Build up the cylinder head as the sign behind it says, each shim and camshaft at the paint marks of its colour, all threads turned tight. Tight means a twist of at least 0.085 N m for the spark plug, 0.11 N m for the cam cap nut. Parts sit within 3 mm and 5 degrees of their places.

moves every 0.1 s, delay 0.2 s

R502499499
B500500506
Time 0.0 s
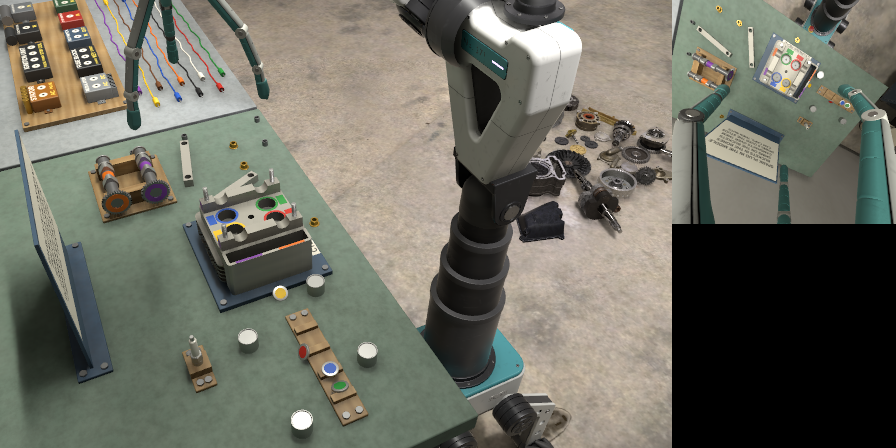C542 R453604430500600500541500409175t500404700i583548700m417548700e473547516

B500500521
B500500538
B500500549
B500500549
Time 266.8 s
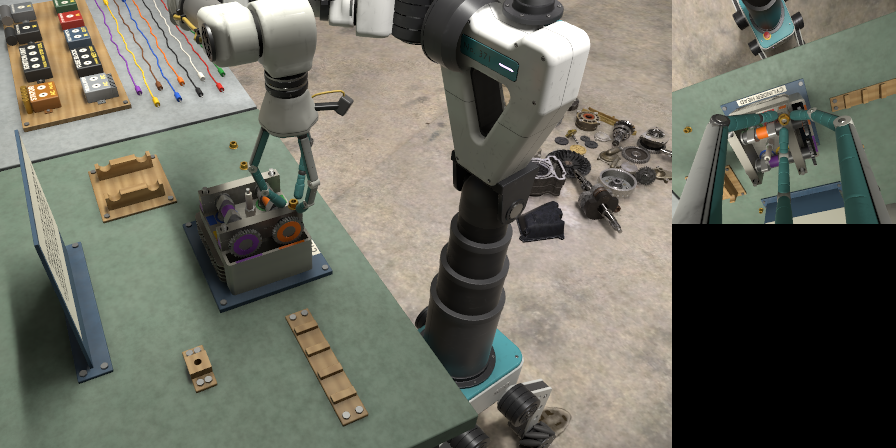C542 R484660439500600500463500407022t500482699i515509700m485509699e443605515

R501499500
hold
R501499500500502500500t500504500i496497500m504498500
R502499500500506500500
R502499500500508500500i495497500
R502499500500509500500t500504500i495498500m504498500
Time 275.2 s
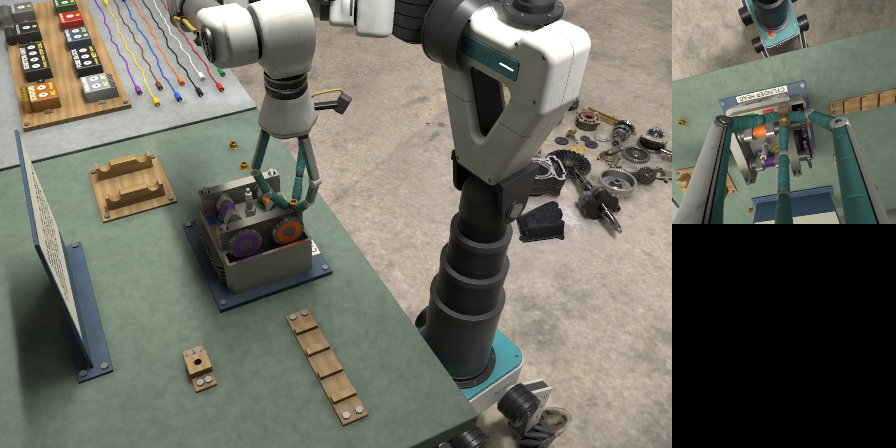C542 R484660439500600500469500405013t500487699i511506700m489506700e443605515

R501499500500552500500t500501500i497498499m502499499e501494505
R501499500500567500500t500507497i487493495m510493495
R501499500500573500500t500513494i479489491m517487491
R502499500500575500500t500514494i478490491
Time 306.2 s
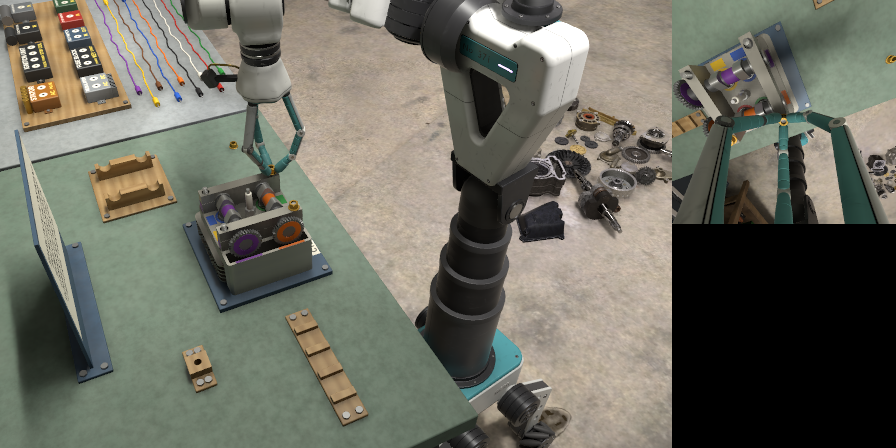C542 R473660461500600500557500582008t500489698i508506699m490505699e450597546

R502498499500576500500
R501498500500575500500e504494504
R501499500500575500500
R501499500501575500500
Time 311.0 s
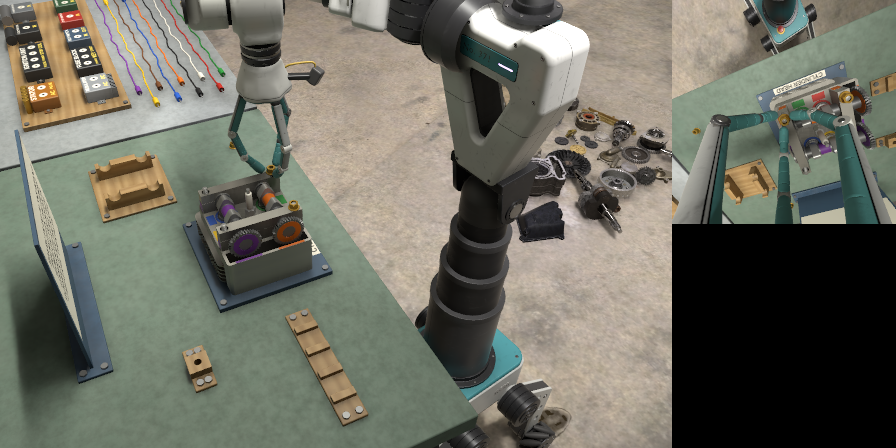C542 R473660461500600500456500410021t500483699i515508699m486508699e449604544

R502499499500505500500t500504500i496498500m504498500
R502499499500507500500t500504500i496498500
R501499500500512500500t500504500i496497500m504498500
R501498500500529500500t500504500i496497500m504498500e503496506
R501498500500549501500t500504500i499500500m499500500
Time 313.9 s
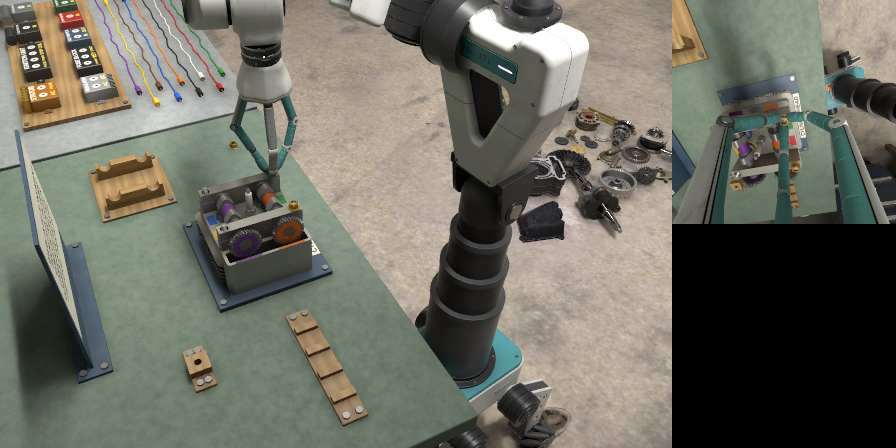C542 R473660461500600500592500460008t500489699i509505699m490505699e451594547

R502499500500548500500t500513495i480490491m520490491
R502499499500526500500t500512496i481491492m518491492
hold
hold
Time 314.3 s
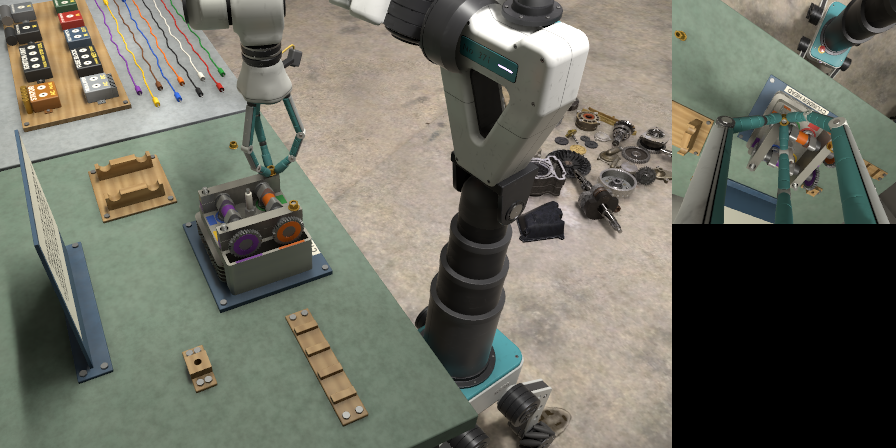C542 R473660461500600500539500408008t500490698i509505699m490506699e451592547

hold
hold
R502498500500497500500t500506498i490496497m509495497
R502498500500491500500t500501500i499500500m500500501
R502499500500472500500t500499500i501500500m499501500
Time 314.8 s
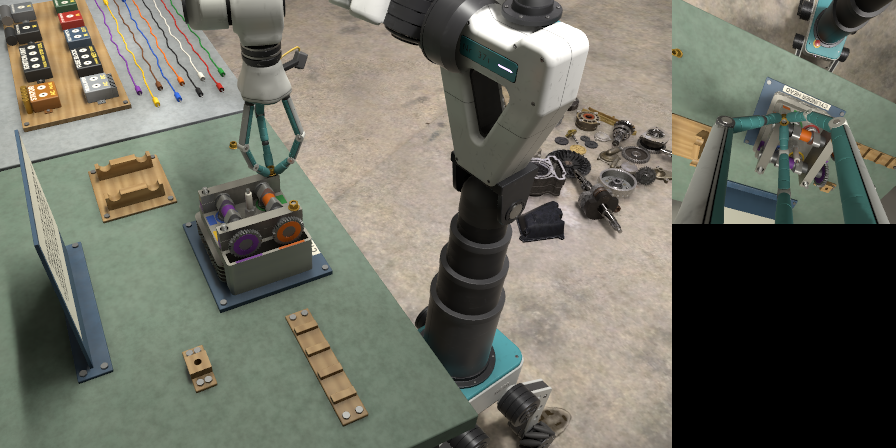C542 R473660461500600500531500405009t500489699i509505699m490506699e451592547

R502499499500452500500t500498500i501500500
R501499499500437500500t500498499i502501499m499501499e500507503
R501499499500431500500t500498500i503501500m499501500
R501499500500429501500t500497500i503501500m498502500
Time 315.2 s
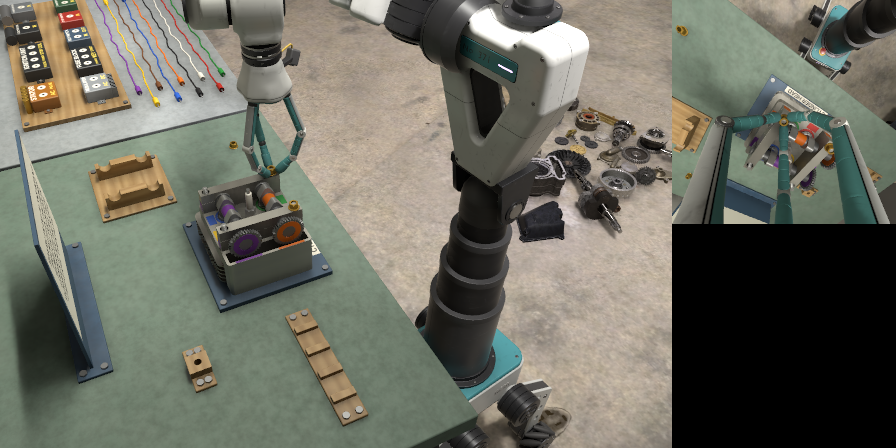C542 R474660461500600500556500417013t500487699i511506700m488506700e451593547

R502499500500429501500i502501500e501504503
R501499500500428501500t500499500i502501500
R502499500500428500500i501501500
R502499499500428500500t500499500m499500500
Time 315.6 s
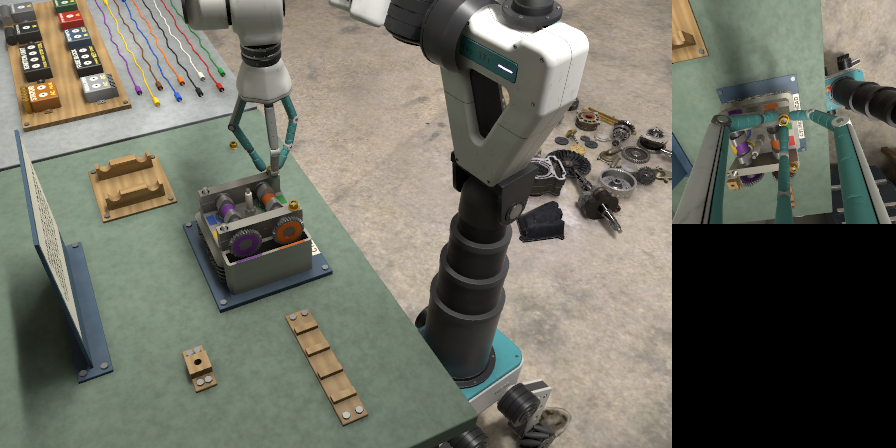C542 R473660461500600500599500484019t500484699i514507700m486508700e451595546

R501499499500429500500e500507503
R501499500500429500500t500499501
R502498500500429500500
R502499500500428500500e501505504
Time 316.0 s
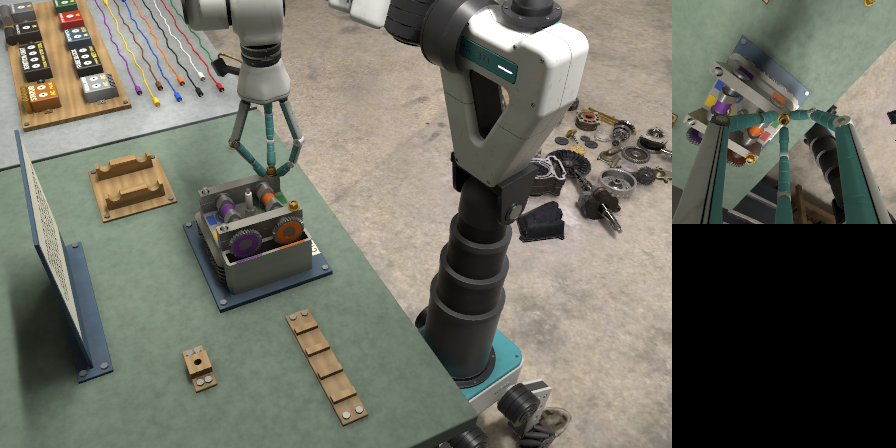C542 R473660461500600500578500563021t500483699i515508700m485508700e450597546

R502499499500428500500
R502499499500428500500
R502499500500429500500
R501499500500429500500e501504505
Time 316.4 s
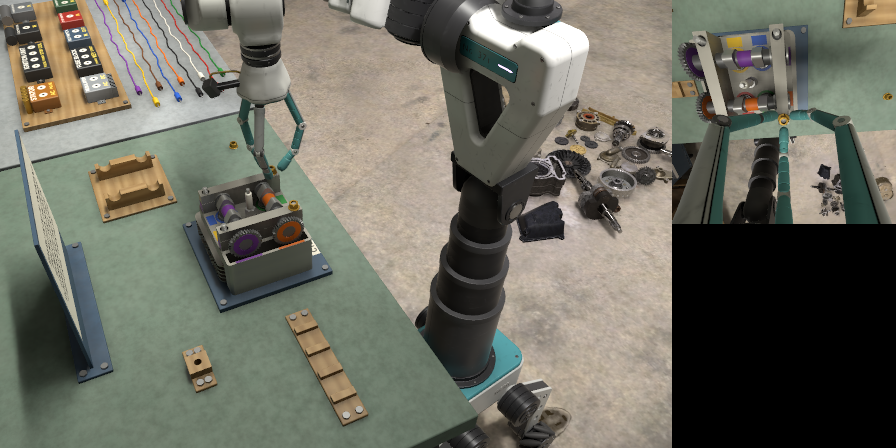C542 R473660461500600500505500600021t500483700i515508700m485508700e450598545

R501499500500428500500
R501499500499428500500
R501499499499428500500
R501499499500429500500e500506504
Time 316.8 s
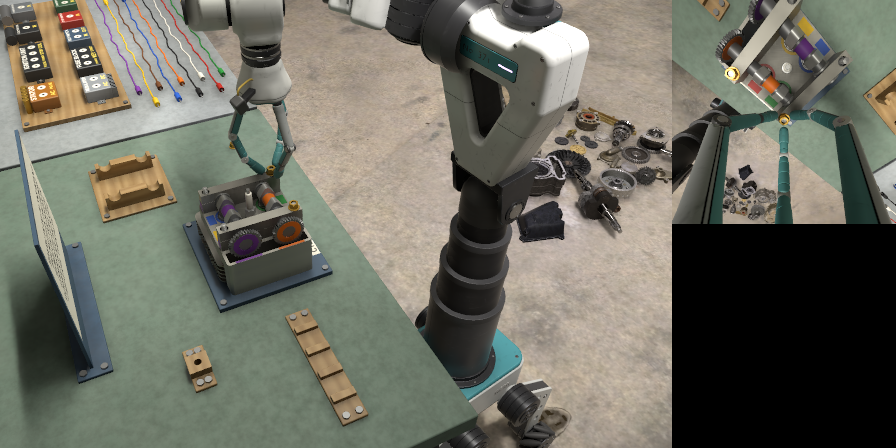C542 R473660461500600500430500571021t500483700i515508700m485508700e450600545

R502499500500429500500
R502498499500429501500
R502498500500428500500e501505504
R502499500500428500500
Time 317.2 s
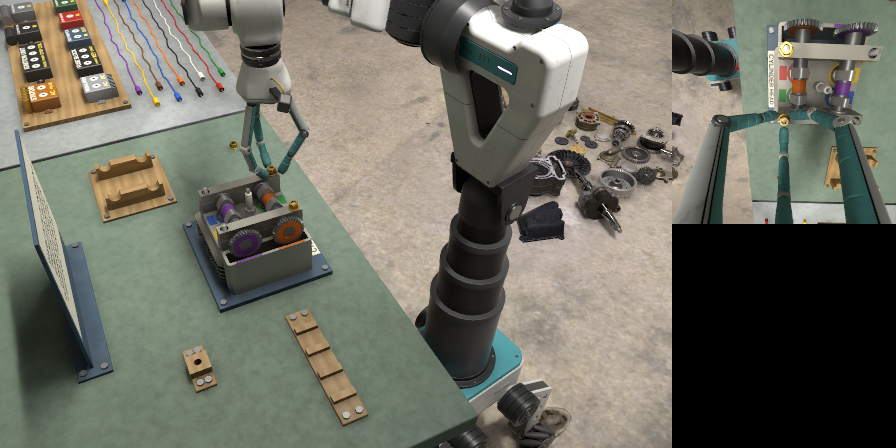C542 R473660461500600500400500495021t500483700i515508700m485508700e449602545

R502499500500432500500
R501500499500452500500
R501499499500474500500
hold
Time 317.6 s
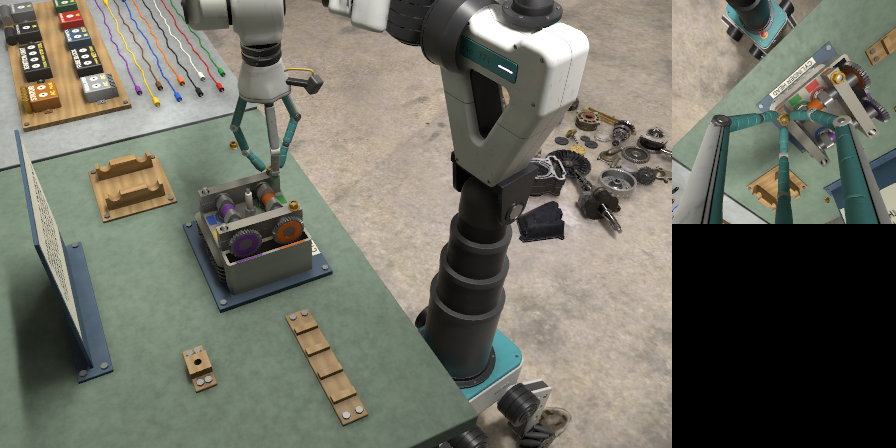C542 R473660461500600500436500423021t500483700i515508700m485508700e449603545

hold
hold
hold
R502499500500503500500t500506500i495498500m505498500
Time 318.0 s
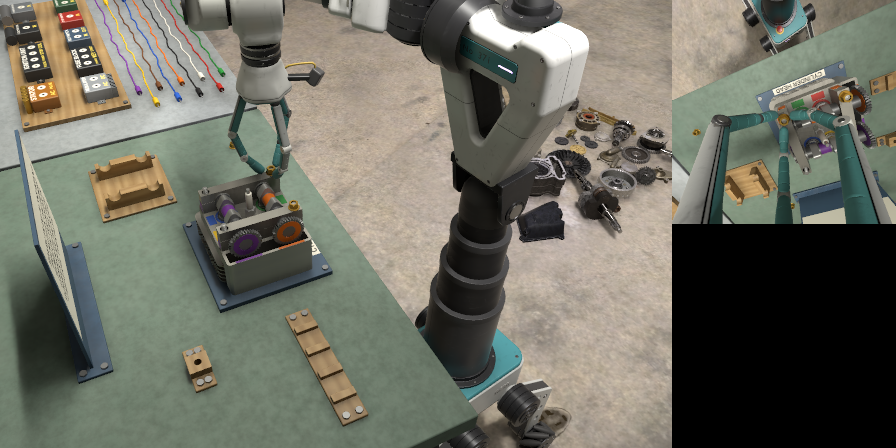C542 R473660461500600500455500411021t500483700i515508700m485508700e449604544

R502499500500505500500
R502499500500508501500t500506500i495497500m505498500
R501499500500512501500t500506500i496497500m504497500e502498505
R501499499500529500500t500505498i494496498m506496498
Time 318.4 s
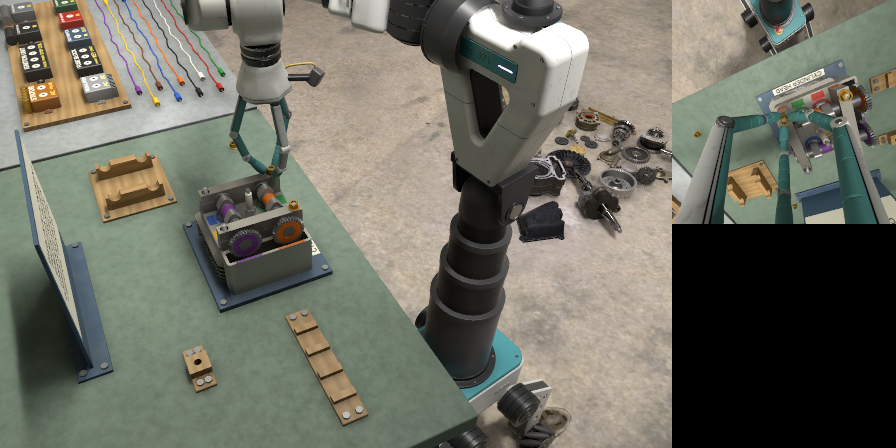C542 R473660461500600500452500412013t500488700i511507700m489507700e449604544

R501499499500548500500t500512495i484491493m515491493
R501499499500562500500t500519491i475487487m523485488e503494505
R502499499500568500500t500521491i473487487m524484488
R502499500500570500500m523485488
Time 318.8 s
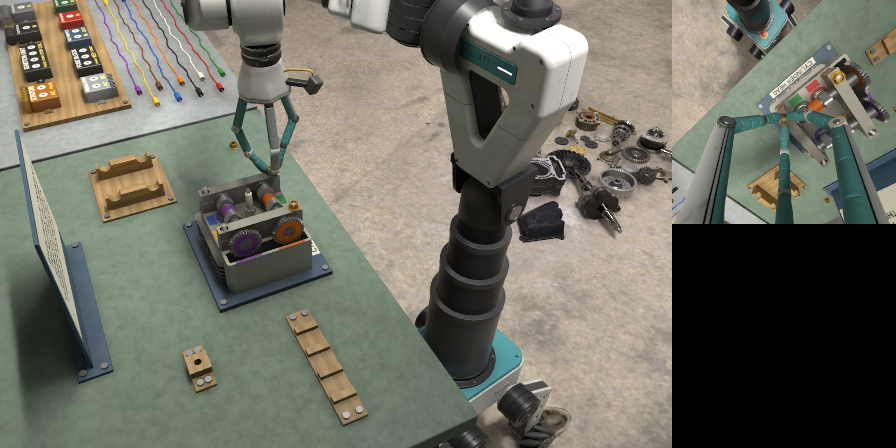C542 R473660461500600500423500436009t500489699i510505700m491506699e449603545

R502499500500571500500i474488488
R501498500500571500500m523484488
R501498500500571500500e503494506
R501498500500571500500
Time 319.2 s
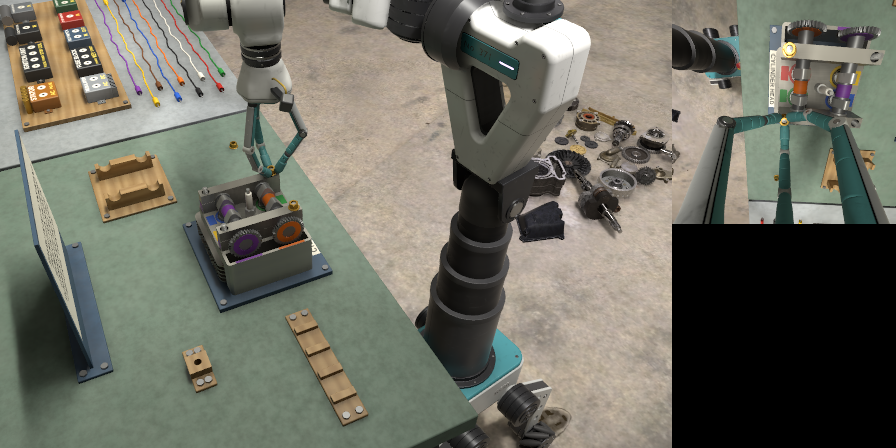C542 R473660461500600500401500512008t500490699i510505699m492506699e449602545

R501498500500571500500
R501499500500571500500
R501499500500571500500e502496505
R501499500500571500500
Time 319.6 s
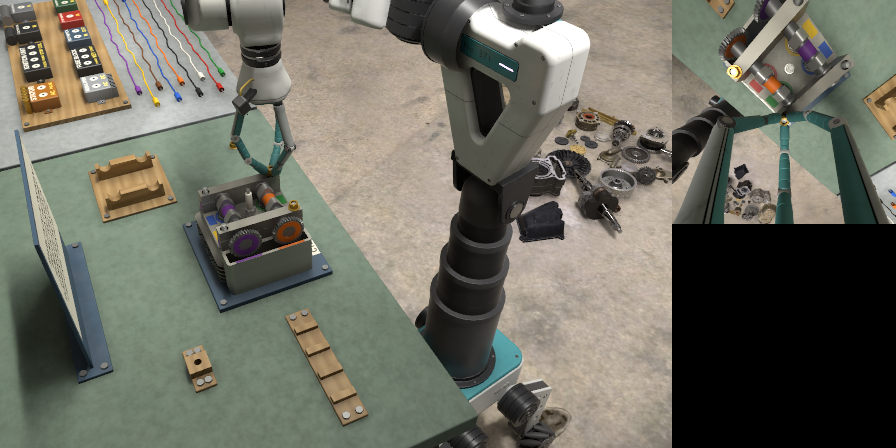C542 R473660461500600500442500581008t500490699i510505699m491506699e450600545

R501498500500571500500i473489488m523483488
R502499500500571500500
R502499500501571500500e503494503
R502499500501571500500
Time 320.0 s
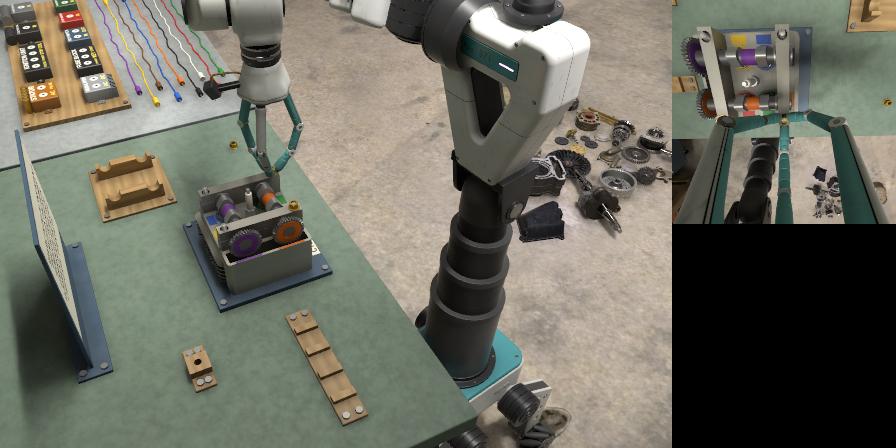C542 R473660461500600500521500598008t500490699i509505699m491506699e450599546

R502498500500571500500t500518493i477489489m521486489
R502498500500571500500t500515494i479491491m519487491
R502498500500571500500t500513495i481492492m516489492e503495505
R502499500500571500500i482492492
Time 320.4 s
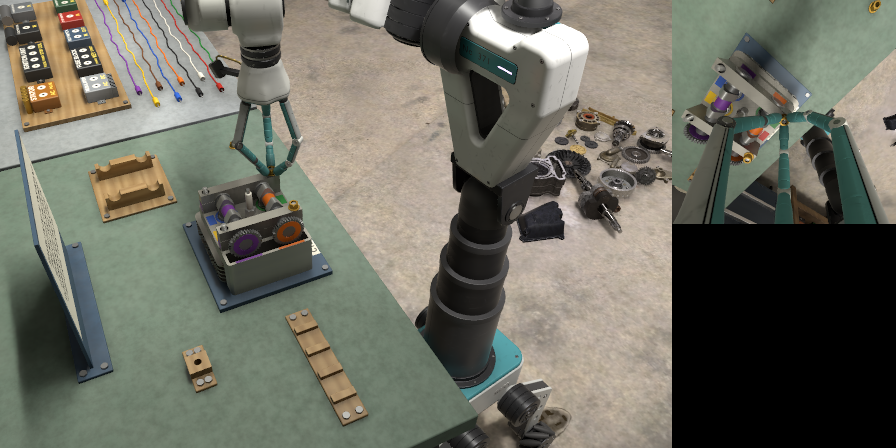C542 R473661461500600500586500550008t500490699i509506699m491505699e450597546

R502499499500571500500t500514495
R502499500500571500500m517489492
R502498499500571500500e502497505
R502498499500571500500t500515495i481491492m519488492
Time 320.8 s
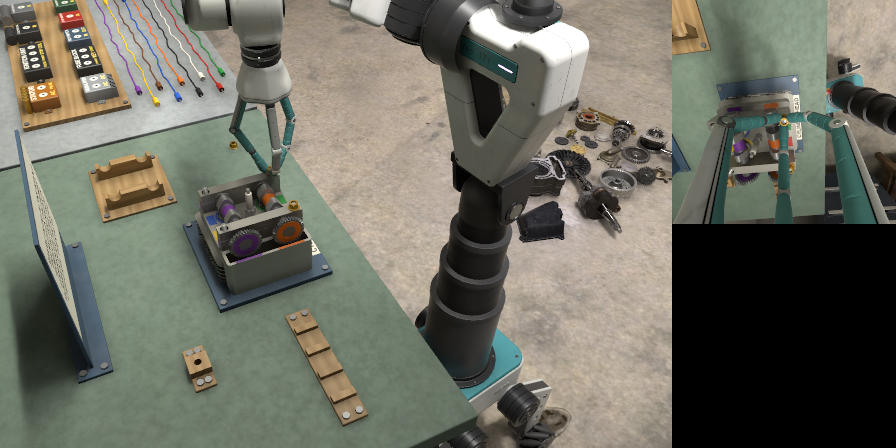C542 R473661461500600500595500470008t500490699i509506699m490505699e451595547

R502498499500567500500
R502499499500548500500
R501498499500526500500
hold
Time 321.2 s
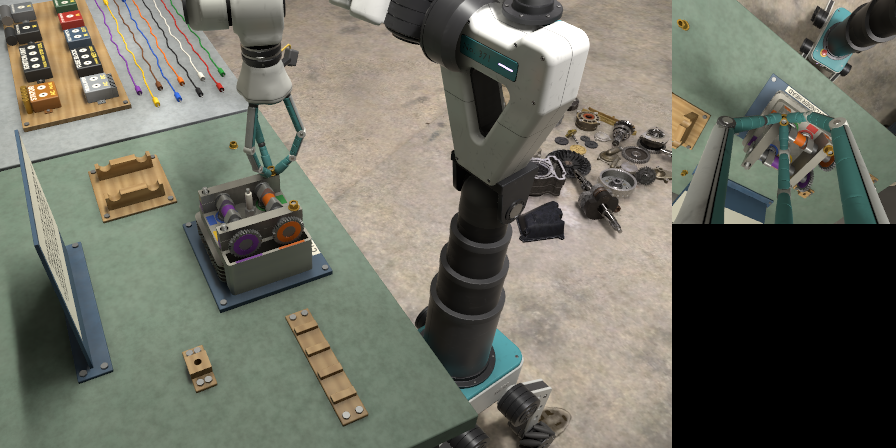C542 R473661461500600500552500415008t500490699i509506699m490505699e451594547

hold
hold
hold
R502499499500497500500t500507497i490495496m509494496e502499505
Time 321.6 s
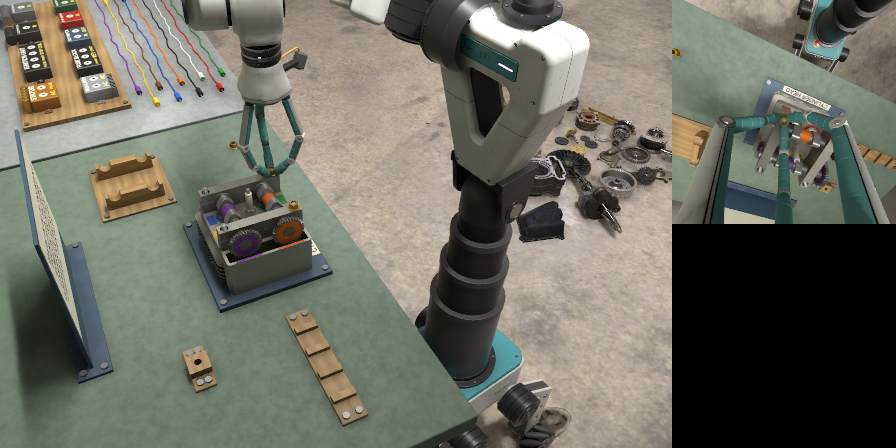C542 R473661461500600500532500405008t500490699i509506699m491505699e451593547

R502499499500491500500t500501500i499500500m500500501e502500503
R502498499500471500500t500499500i501501500m499501500
R501498500500449500500t500499500i501501500m499501500
R501499500500434500500t500498499i502501499m499501499e501505504
R501499500500428501500t500498500i502501500m498502500
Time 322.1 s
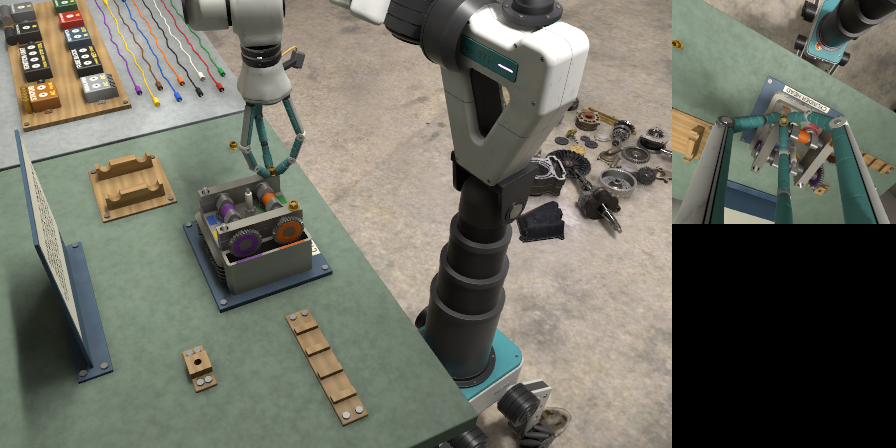C542 R473661461500600500538500407011t500488699i510506699m489506700e451593547

R502499500500426501500t500497500i504501500m497502500
R502499500500425501500i503501500
R502499500500425500500e501505503
R502499500500425500500t500499500
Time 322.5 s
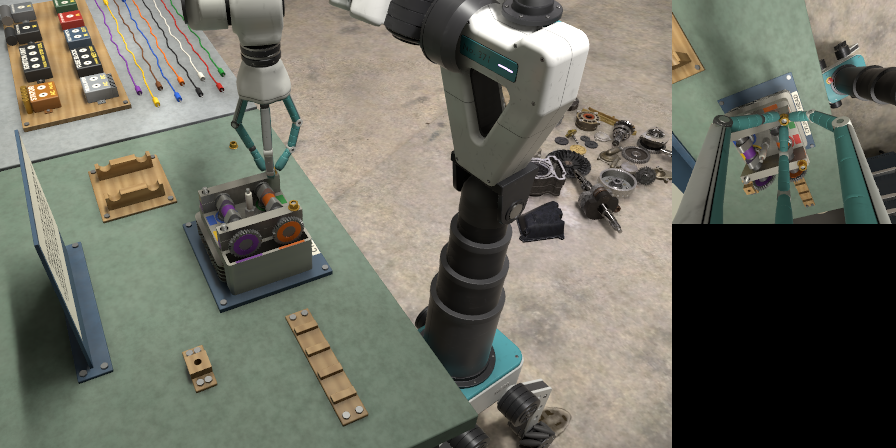C542 R473660461500600500595500468017t500485699i513508699m487508699e451595546

R502499499500425500500
R502499499500425501500
R501499499500425501500e500506503
R501499500500425500500
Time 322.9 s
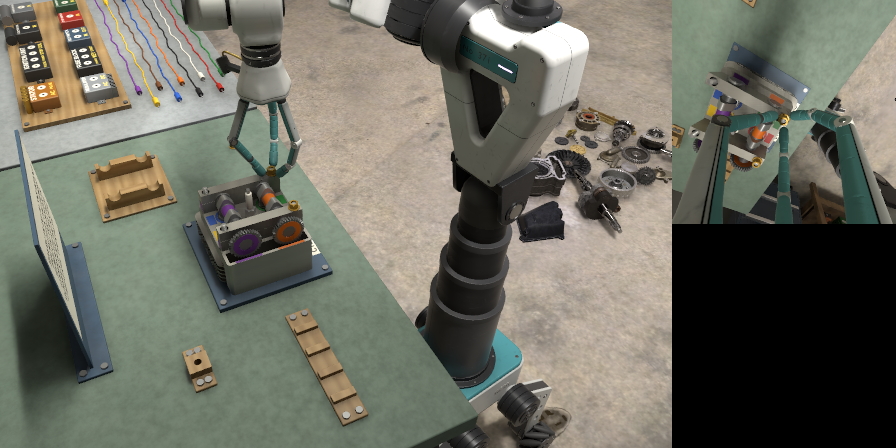C542 R473660461500600500585500552021t500483699i515509699m485508700e451596546

R502499500500425500500
R502499500500425500500e500505504
R501499500500425500500
R501499500500425500500
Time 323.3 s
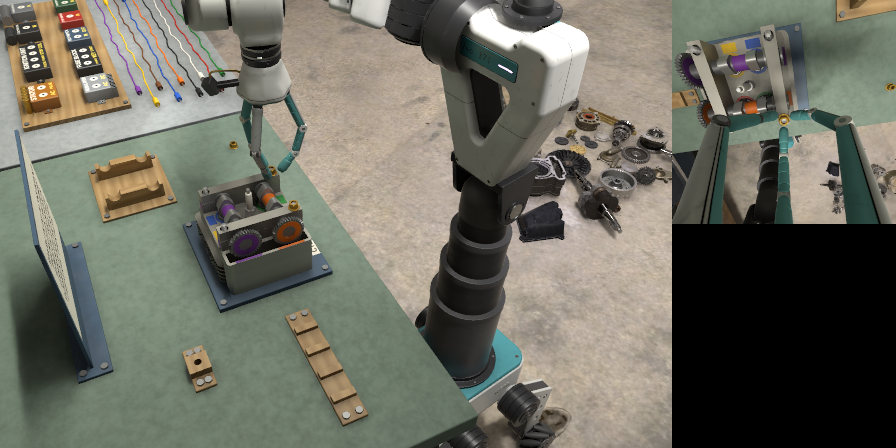C542 R473661461500600500514500599021t500483699i515509699m485508700e450598546

R501499500500425500500
R501499499500425500500e500507504
R502499499500424500500
R502498499500424500500e501503505
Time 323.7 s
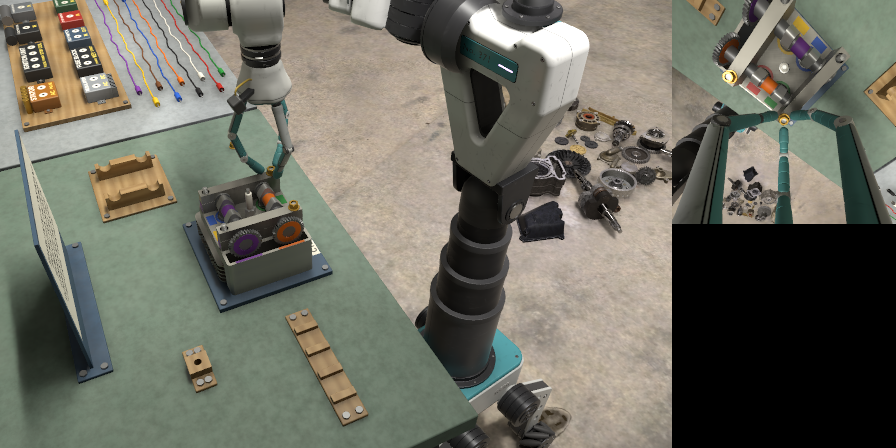C542 R473661461500600500433500574021t500483699i515509699m485508700e450600545

R502498500500425500500
R502499500500425500500
R502500500500425500500
R501500499500429500500e501505503
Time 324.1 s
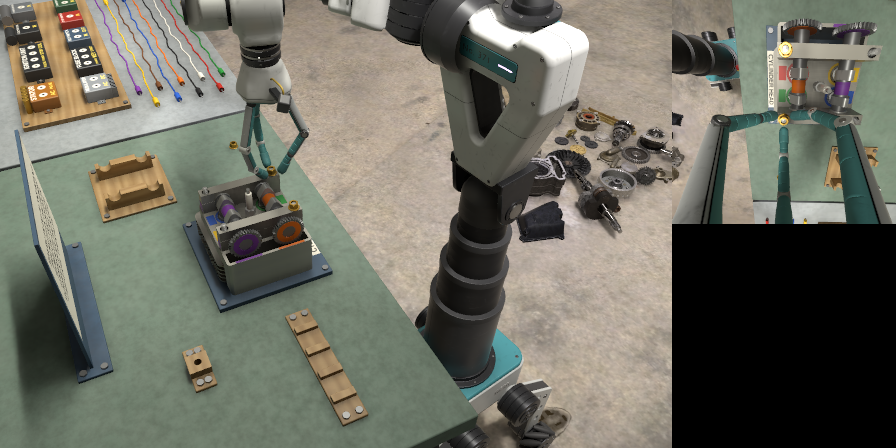C542 R473660461500600500400500495021t500483699i515509699m485508700e449601545

R501499499500449500500
hold
R502499500500490500500
hold
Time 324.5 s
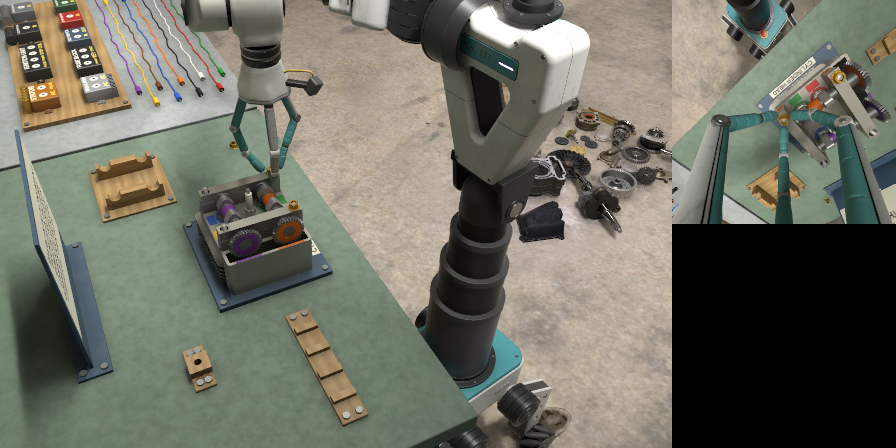C542 R473661461500600500434500425021t500483699i515509699m485508700e449603545

hold
hold
Rt500505500i497498500m505498500
hold
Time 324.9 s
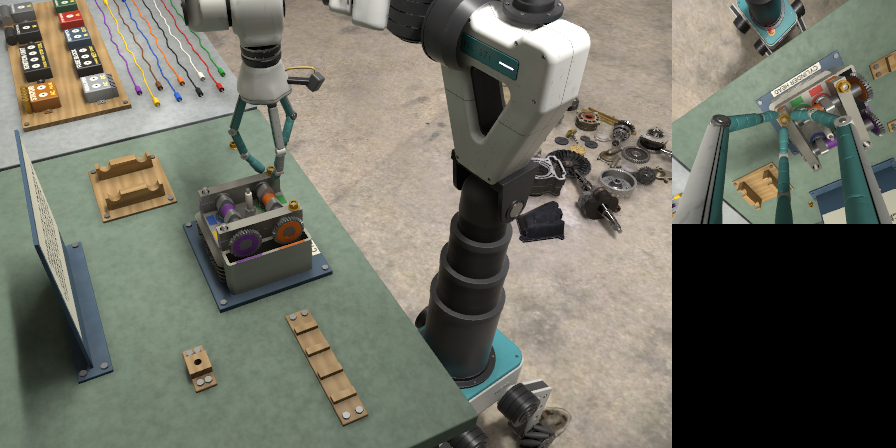C542 R473661461500600500441500419021t500483699i515509699m485508700e449603545

Rt500505500i497498500m505498500
Rt500503500i497498500m502498500
Rt500506498i493496498m508495497
Rt500514494i483490492m519489491
Rt500519492i477486489m525485488
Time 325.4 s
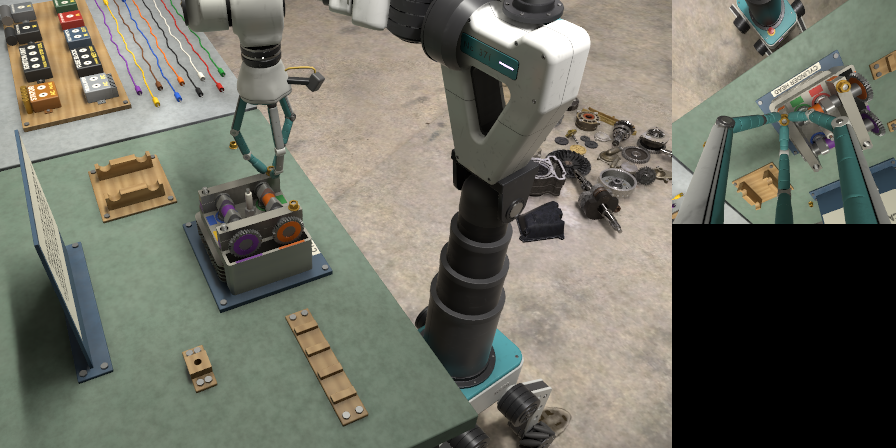C542 R473661461500600500441500419012t500488700i511507699m489506700e449603545

Rt500517493i479487490m523487489
R502498499500513500500t500518493i478487490m524486489
R502498499500536500500i478487489m524486488
R502498499500556500500i477487489m525485488
R502498499500568500500e502497506
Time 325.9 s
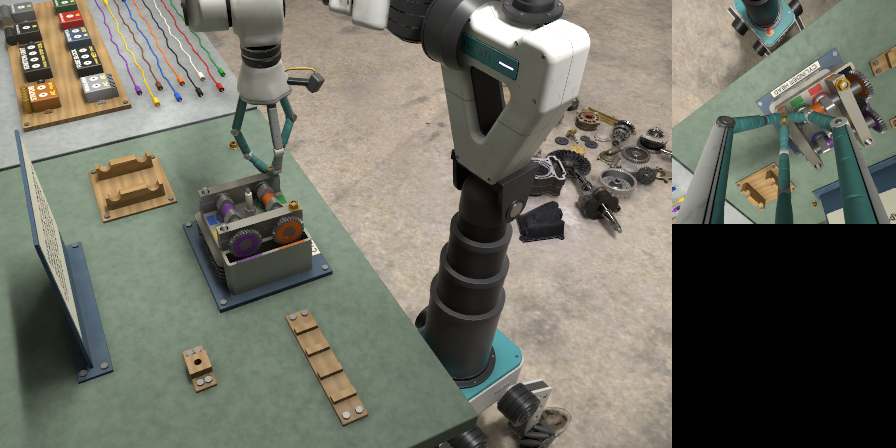C542 R473661461500600500434500425008t500490698i510505698m491506699e449603545

R502498499500572500500t500519492i475488488m524484487
R501498499500573500500t500521491i473487487m526482486
R501498499500574500500t500522491i471486486m527481485e503495506
R501498499500574501500t500525489i468484483m531479483
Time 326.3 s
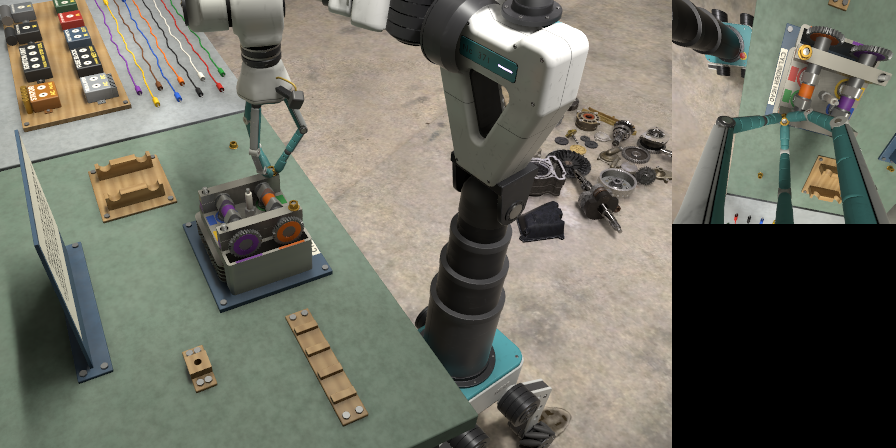C542 R473661461500600500400500492008t500490698i510505698m492506699e449602545

R501498499500574501500i467484483m532479482
R501498500500574500500m531479482
R501498500500574500500e503495507
R501498500500574500500
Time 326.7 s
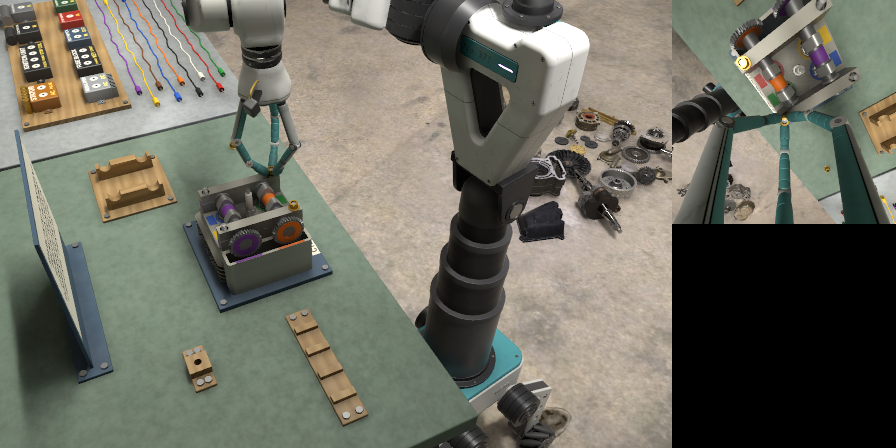C542 R474661461500600500429500570008t500490698i510505698m492506699e450600545

R501498500500574500500
R501498500500574500500
R501498500500574500500
R501498500501573500500e503494505
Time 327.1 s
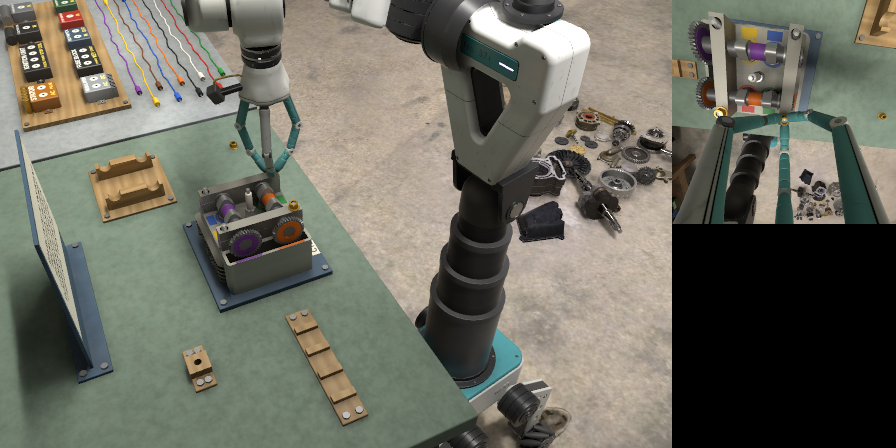C542 R473661461500600500507500600008t500490698i510505698m492506699e450599546

R502498500501573500500
R502498501500574501500
R502498501500571501500i466485482m531478482
R502498501500564500500e504494505
